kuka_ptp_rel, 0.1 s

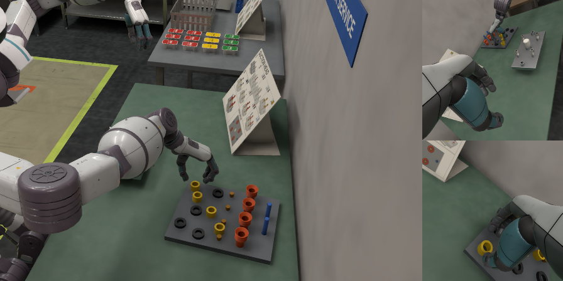R joints 128 25 -102 103 57 -68 78, 773 74 74, 1 0 -100, 99 17 1, 46, tips 21 25 153, 34 91 155, 9 91 155. L joints 104 109 -53 110 126 -78 -39, 452 578 303, 0 0 -100, -71 71 0, 50, tips 21 -23 153, 30 -93 155, 6 -94 154. Torso joints 376. Base. Camera 888 -952 981, -6 81 -59, 99 12 6

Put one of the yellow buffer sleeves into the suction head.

R: PTP_REL {A1 -0.52, A2 0.10, A3 -0.02, A4 -0.14, A5 -0.19, A6 0.34, A7 -0.01}
R: GRIP(40.9)
L: GRIP(49.3)
